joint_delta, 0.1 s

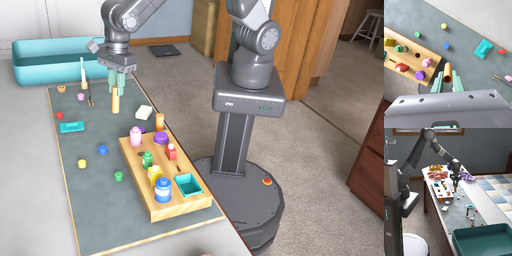R joints 51 40 88 4 46 -26, 335 -430 907, 10 -3 -99, -47 -88 -2, 20. Torso joints 456. Base. Camera 1246 -162 1400, -83 -3 -55, -8 99 8

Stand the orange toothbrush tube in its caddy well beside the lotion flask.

R440476526503482530496 B500500500
